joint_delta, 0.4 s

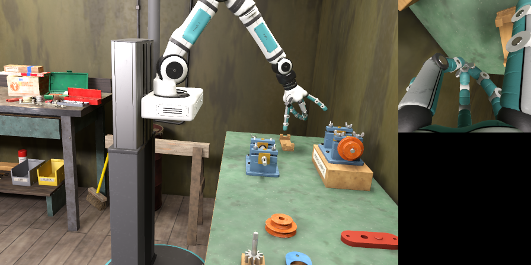R joints -19 23 118 -1 9 -84, 617 187 161, 47 16 -87, -23 97 5, 12, tips 0 -14 146, 100 -33 140, 8 12 146, -8 11 146, -90 -29 145. Torso joints 755. Base. Camera 340 -1459 528, -11 96 -28, 99 12 4

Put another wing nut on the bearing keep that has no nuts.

R576388652470491513488t500509496i500500500m496493496r504495497l500500500 B500500500
